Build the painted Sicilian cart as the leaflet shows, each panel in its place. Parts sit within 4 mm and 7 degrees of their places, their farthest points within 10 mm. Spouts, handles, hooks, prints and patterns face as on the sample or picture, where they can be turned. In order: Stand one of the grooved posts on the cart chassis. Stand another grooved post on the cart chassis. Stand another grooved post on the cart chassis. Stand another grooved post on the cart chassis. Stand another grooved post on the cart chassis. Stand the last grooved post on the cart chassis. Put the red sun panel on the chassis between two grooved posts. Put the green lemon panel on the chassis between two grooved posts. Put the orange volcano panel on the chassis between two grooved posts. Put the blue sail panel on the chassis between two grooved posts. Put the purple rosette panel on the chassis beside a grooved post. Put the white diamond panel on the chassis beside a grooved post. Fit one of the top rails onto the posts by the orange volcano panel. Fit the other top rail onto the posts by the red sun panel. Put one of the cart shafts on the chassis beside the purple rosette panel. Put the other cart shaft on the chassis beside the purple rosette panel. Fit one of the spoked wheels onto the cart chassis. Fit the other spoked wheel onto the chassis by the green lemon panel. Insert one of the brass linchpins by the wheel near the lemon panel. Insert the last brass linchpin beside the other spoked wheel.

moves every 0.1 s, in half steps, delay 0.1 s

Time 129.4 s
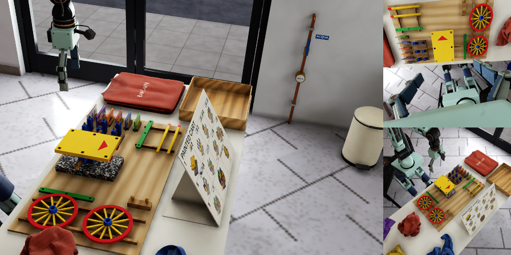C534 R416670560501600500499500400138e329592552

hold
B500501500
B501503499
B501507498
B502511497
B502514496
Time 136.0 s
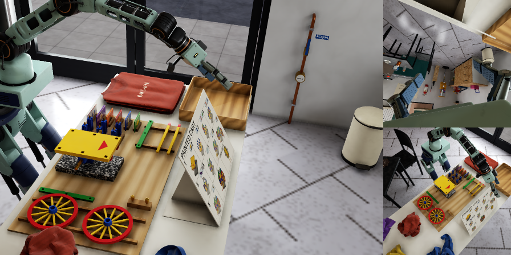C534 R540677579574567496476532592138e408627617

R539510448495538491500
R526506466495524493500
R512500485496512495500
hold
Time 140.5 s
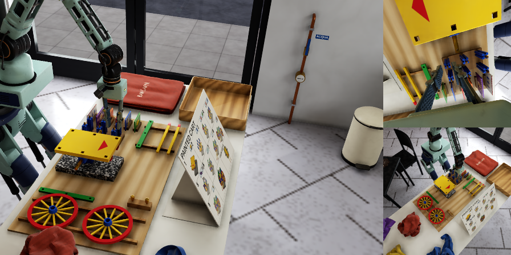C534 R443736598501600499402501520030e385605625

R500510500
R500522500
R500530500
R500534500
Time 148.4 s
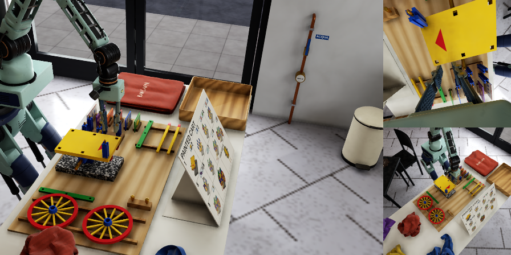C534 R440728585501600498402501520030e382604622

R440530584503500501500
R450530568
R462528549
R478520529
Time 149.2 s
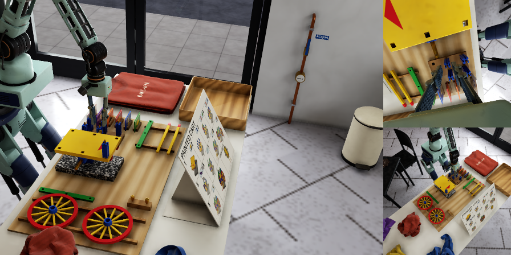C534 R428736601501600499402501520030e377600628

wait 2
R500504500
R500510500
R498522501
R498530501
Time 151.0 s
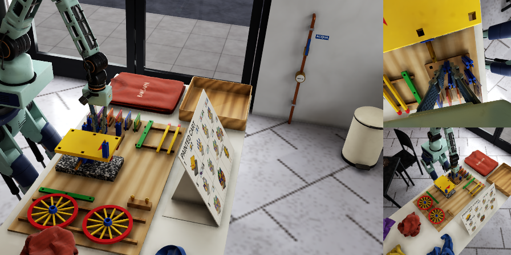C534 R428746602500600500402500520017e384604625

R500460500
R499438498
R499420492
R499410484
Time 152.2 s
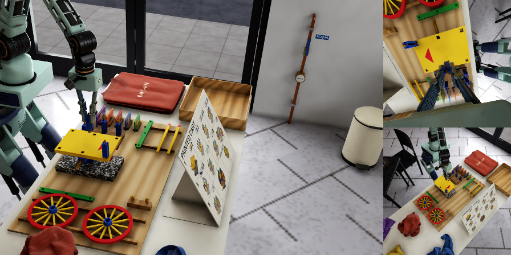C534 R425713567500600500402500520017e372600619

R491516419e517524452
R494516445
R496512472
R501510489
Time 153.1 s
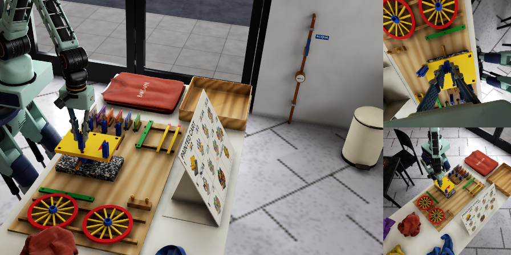C534 R423717550500600499402500520017e376605611

hold
R500502500
R501506502499500498500
R501510502
R500512500
R500516500
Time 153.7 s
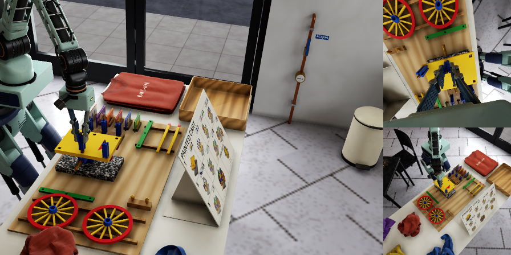C534 R423719550501600499402501520017e376605610

R500518500
R500522500
R500526500500500500500
R501530502
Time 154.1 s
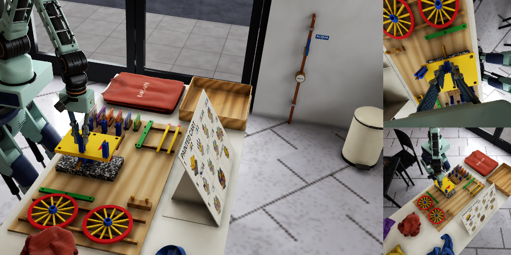C534 R423721550501600499402501520017e376605610

R501528502
R501526502
R501528502
hold
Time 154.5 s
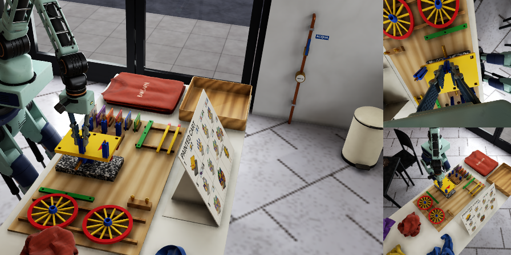C534 R423722550501600498402502520017e377606609

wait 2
R501520502
R501514502
R501506502
R501502502
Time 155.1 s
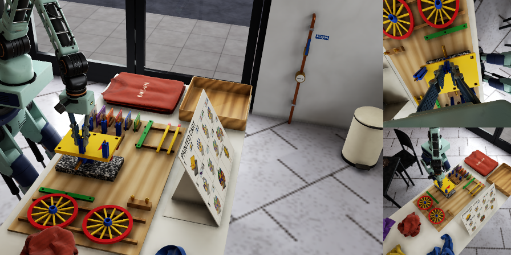C534 R423722550501600498402502520017e377606610

R501500502
R501500502500500500513
hold
hold
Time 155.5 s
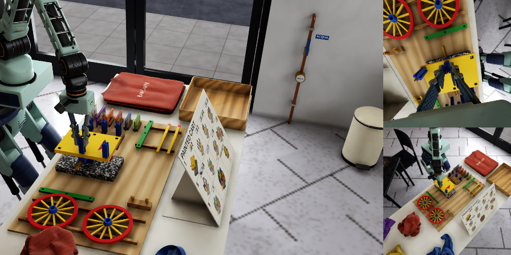C534 R423722550501600498402502520017e377605610

hold
hold
R501494502
R503488508
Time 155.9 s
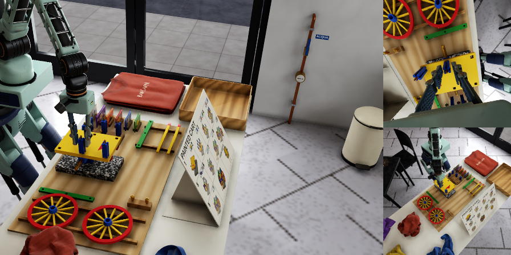C534 R423722551501600498402502520030e377605610

R506486523
R509492545
R515506573
R519518591
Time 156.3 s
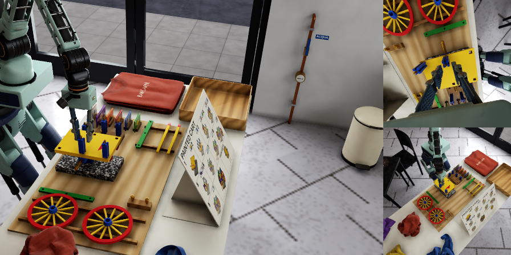C534 R424720558501600498402502520030e375602615

R515526603503500501500
R505528606
R487530602
R469530600
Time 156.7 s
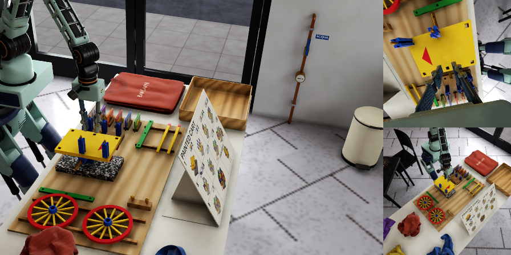C534 R427725577501600499402501520030e374600622

R454530594
R449530585
R456530568
R466526550
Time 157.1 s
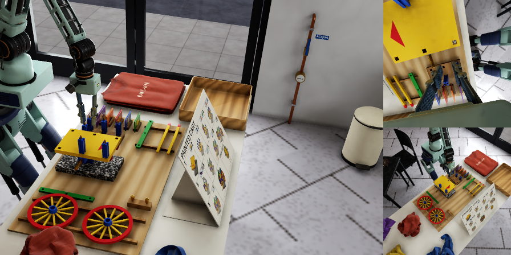C534 R418732597501600499402501520030e368597629

R482520527
R492512513
hold
hold
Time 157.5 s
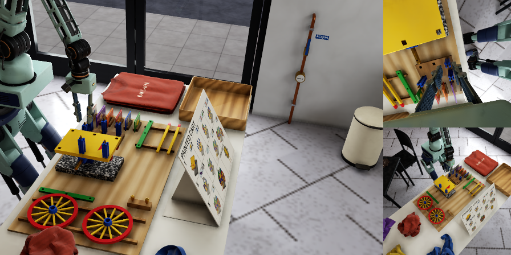C534 R413736604501600499402501520030e367596631

hold
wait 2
R500506500
R500512500
R500522500
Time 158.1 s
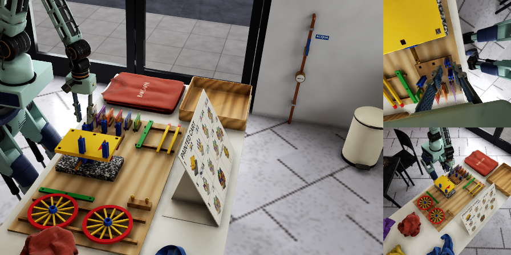C534 R414736604501600499402501520030e368596631

R500528500
R500532500
R498532501
R497524499501500502500
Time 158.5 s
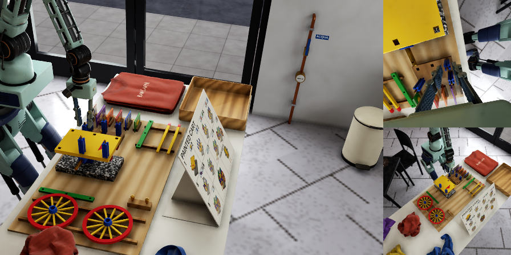C534 R414742605501600499402501520030e373598629

R499514498
R500506500
hold
hold
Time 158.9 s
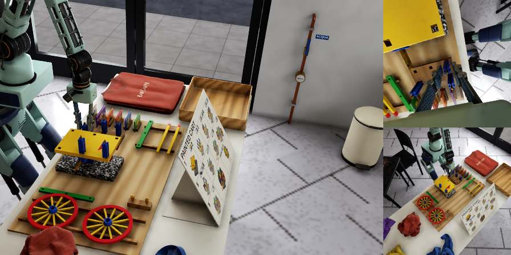C534 R413746604500600500402500520030e376600627

R502500499500500500470
hold
R500500500
hold
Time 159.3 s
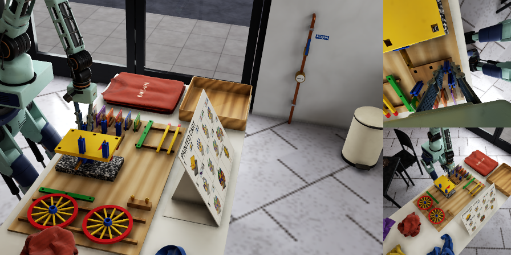C534 R413746604500600500402500520018e376600627

hold
hold
hold
R500494500
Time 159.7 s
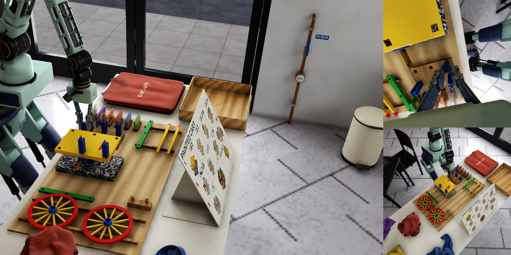C534 R413746604500600500402500520017e376600627

R500484500
R499462498
R498442494
R495424480
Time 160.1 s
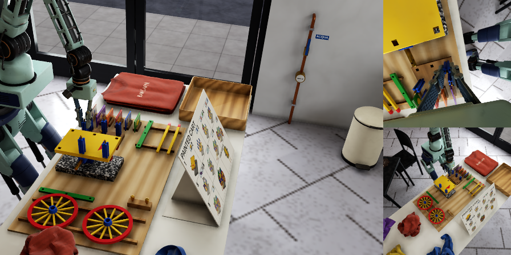C534 R413738604500600500402500520017e369597630

R492416465
R487418443500500500500
R485422425
R481430415
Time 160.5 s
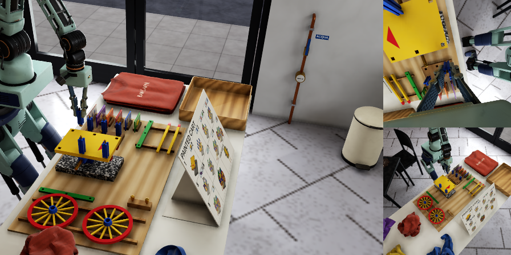C534 R411720593501600500402501520017e357593632

R481442409
R479462403
R476484400
R476506400
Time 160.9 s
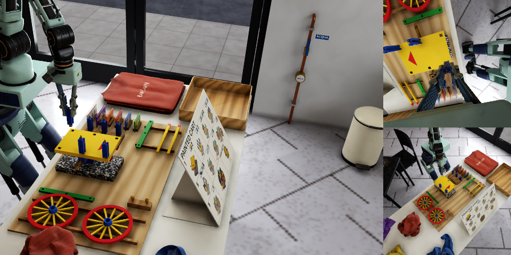C534 R407711575501600500402501520017e356593630

R479522408
R485526425
R487522445
R493516473
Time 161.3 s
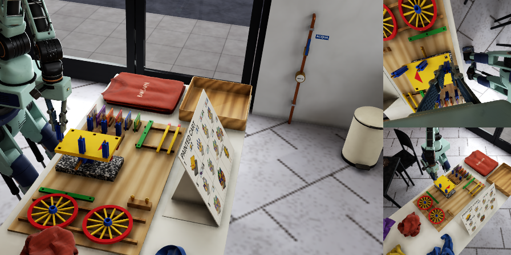C534 R402715557500600500402500520017e364597620

R499510490
hold
hold
hold
hold
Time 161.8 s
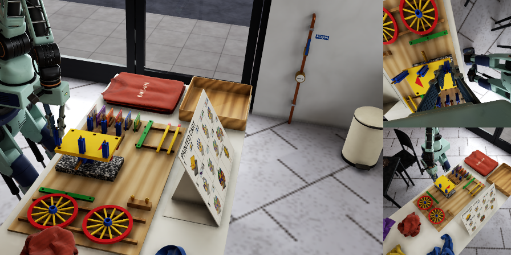C534 R402717554500600499402501520017e366598618

hold
R501502502
R501504502
R501506502
R500508500
R500514500
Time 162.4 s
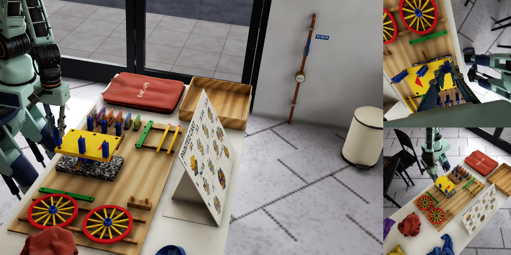C534 R402718555500600499402500520017e366599618

R500516500
R500518500
R500522500
R500526500
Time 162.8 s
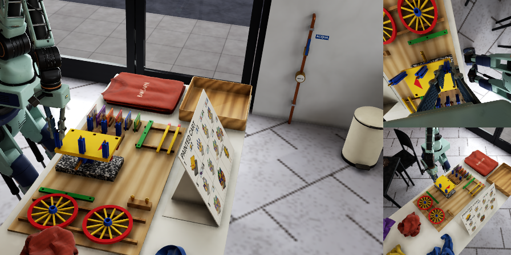C534 R402721554501600499402501520017e368599616

R501528502
R501526502
R501526502
hold
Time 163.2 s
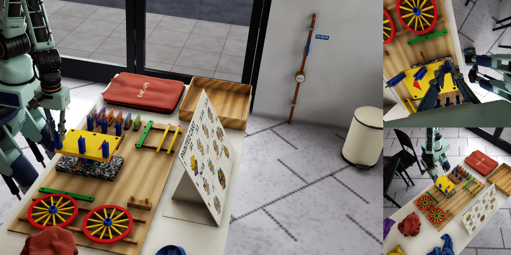C534 R402722554501600499402501520017e368600616

hold
hold
hold
R501514502
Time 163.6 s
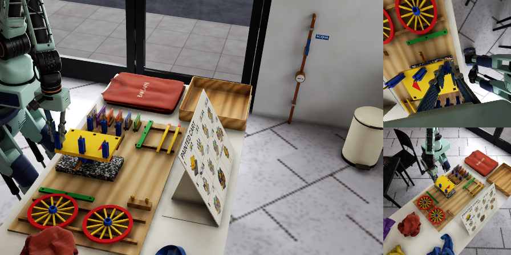C534 R402723554501600499402501520017e369600616

R501510502
R501506502
R501502502
hold
R501502502500500500513
hold
